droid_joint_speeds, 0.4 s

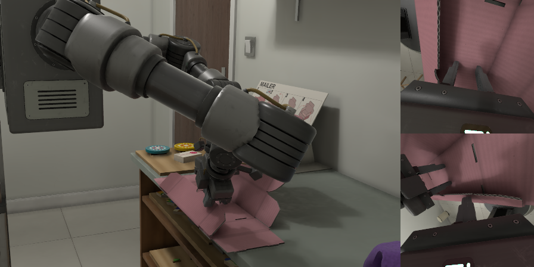R joints 59 44 -85 122 -49 -18 158, 394 -106 855, 6 59 -80, -9 -80 -59, 0. L joints 82 -4 -111 84 -69 -6 86, 462 -8 815, 0 0 -100, 100 -3 0, 39. Torso joints 765. Camera -58 -1097 1264, 39 90 -22, 92 -39 2

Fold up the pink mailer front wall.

[0.01, -0.02, 0.00, 0.00, -0.02, -0.01, 0.03, 1.00, 0.00, 0.00, 0.00, 0.00, 0.00, 0.00, 0.00, 0.63, 0.000]
